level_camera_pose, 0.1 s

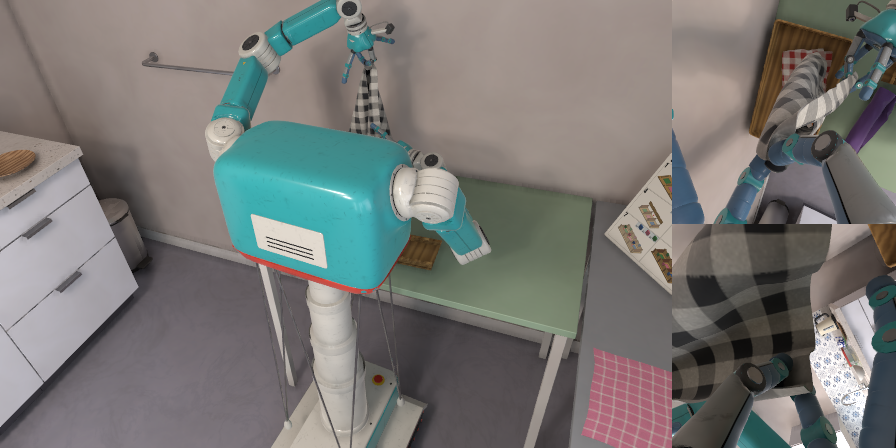R 57 842 1439, -75 -3 66, -64 25 -73, 0, tips 0 0 124, 76 0 122, 0 8 128, -84 0 118. L 47 595 1492, 22 94 26, 59 8 -80, 0, tips 0 -5 113, 99 0 106, 0 -17 119, -96 0 108. Base. Camera 1095, -6 62 78, 100 9 0
R514710610425497566436525427000t500500500i500500500m500500500r500500500 L512649623522594526559508420000t500500500i500500500m500500500r500500500 B500500500

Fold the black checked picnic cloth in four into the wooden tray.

R515710609425499566436523427000t500525481m500459467r504500502 Lt500497498i499500501m500510495
